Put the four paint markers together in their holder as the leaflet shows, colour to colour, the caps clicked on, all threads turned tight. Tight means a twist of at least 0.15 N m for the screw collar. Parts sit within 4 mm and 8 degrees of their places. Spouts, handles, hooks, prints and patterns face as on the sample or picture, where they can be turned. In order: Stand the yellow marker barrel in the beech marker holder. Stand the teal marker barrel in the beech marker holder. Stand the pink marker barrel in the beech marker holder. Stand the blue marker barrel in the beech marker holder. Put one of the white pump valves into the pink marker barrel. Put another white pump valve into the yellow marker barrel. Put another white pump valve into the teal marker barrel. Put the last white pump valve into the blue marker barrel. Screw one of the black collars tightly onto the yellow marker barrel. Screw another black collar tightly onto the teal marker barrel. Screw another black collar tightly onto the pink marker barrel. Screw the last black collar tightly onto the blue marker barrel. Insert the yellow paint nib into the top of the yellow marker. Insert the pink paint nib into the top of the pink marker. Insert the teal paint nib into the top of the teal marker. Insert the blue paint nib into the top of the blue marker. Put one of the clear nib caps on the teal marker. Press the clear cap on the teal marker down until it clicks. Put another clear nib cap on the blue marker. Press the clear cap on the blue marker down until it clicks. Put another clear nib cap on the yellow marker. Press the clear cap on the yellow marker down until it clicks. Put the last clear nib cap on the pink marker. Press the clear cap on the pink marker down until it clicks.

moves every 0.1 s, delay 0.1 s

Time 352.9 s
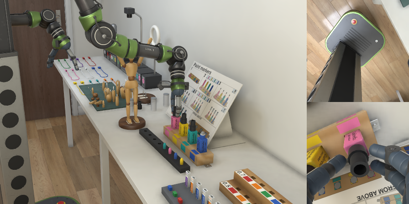C520 R526646621498600507473492596030t500476645i512523647m488523647e446562603 L391615691500600500595500469126t500575645i512426647m488426647e305548646

R499499499500471499500
hold
hold
R499500500500499500500
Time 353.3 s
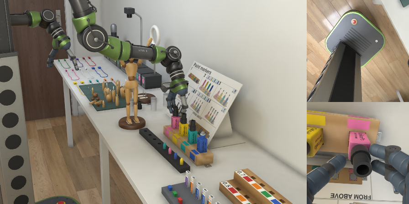C520 R526646621496600506443493582030t500476645i512523647m488523647e442563601 L391615691500600500595500469126t500575645i512426647m488426647e305548646

hold
R499499500i500499500m500499500
Rt500505500i500495500m500494500
hold
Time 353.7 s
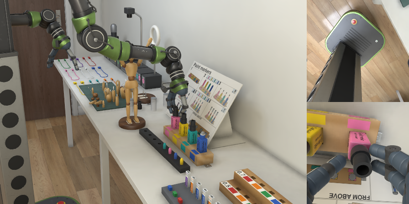C520 R526646621496600506442493581029t500476645i512522647m488523647e442563601 L392615691500600500595500469126t500575645i512426647m488426647e305548646

Rt500505500i500495500m500494500
Rt500505500i500495500m500495500
R499500500500507500500t500503499i500497499m500498499
R499500500500518500500t500506498i500494498m500496498
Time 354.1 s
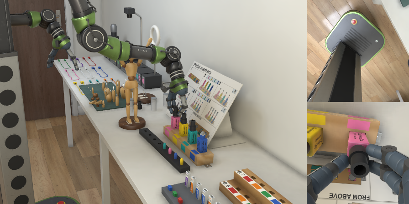C520 R526646621496600506442493581019t500481646i512518647m488516647e442563601 L391615691500600500595500469126t500575645i512426647m488426647e305548646

R499500500500535500500t500509496i500491496m500494497
R498499499500552500500
R498499499500564500500t500509497i500490497m500494498
R498499499500571500500
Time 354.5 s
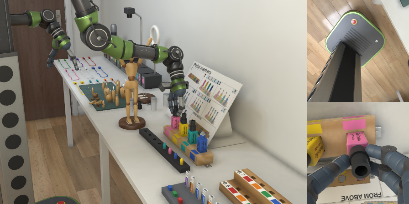C520 R526646621499600507479493597016t500483645i512518646m488514645e449561604 L391615691500600500595500469126t500575645i512426647m488426647e305548646

R498499500500573500500t500510497
R498499500500573500500t500511496i500488496m500493498
R498499500500573501500t500513495i500487495m500492497
R498499500500573501500m500491497
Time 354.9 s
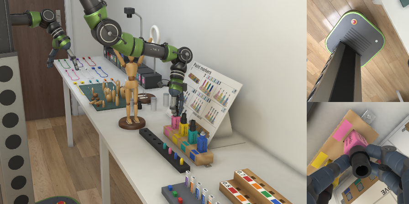C520 R526646621505600507547492588015t500483645i512518647m488514646e456558605 L392615691500600500595500469126t500575645i512426647m488426647e305548646

R498499500500573501500
R498499501500573501500i500486495
R499499501500574501500t500511496i500487496m500493498
R499499501500574500500t500508498i500490497m500496499
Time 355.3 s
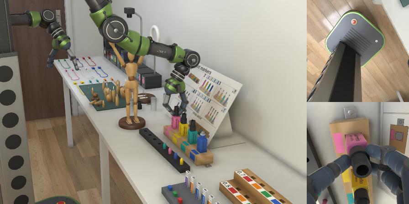C520 R526646622508600501596492526015t500484644i512517647m488513646e462555604 L392615691500600500595500469126t500575645i512426647m488426647e305548646

R499499501500574500500t500510496i500489496m500495498
R500500501501573500500t500512495i500488495m500493497
R501500501501574500500t500514494i500487495m500492497
R501499501501574500500
